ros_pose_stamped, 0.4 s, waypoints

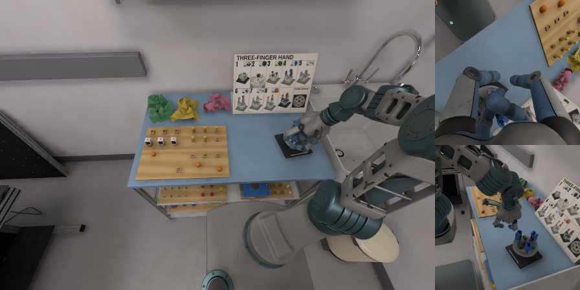R 413 -154 157, 17 36 -92, 96 16 24, 0, tips 0 -33 158, 20 0 157, 0 -24 98, -20 0 157. Base. Head -2 57. Camera 10 161 731, 55 -2 -83, -3 -100 0
pose: {position: {x: 0.4128, y: -0.1540, z: 0.1573}, orientation: {x: -0.618, y: -0.759, z: -0.200, w: 0.048}}
gripper: {position: 0.0000}
thumb: {thumb_x: 0.0000, thumb_y: -0.0327, thumb_z: 0.1575}
index: {index_x: 0.0200, index_y: 0.0000, index_z: 0.1575}
middle: {middle_x: 0.0000, middle_y: -0.0236, middle_z: 0.0985}
ring: {ring_x: -0.0202, ring_y: 0.0000, ring_z: 0.1573}
base: {forward: 0.0000, left: 0.0000, turn_left: 0.000}
head: {pan: -0.033, tilt: 0.987}

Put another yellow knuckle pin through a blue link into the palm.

pose: {position: {x: 0.4177, y: -0.0673, z: 0.1512}, orientation: {x: -0.376, y: -0.925, z: -0.061, w: -0.001}}
gripper: {position: 0.0005}
thumb: {thumb_x: 0.0000, thumb_y: -0.0331, thumb_z: 0.1575}
index: {index_x: 0.0198, index_y: 0.0000, index_z: 0.1574}
middle: {middle_x: 0.0000, middle_y: -0.0235, middle_z: 0.0992}
ring: {ring_x: -0.0202, ring_y: 0.0000, ring_z: 0.1571}
base: {forward: 0.0001, left: 0.0000, turn_left: 0.000}
head: {pan: -0.036, tilt: 0.985}
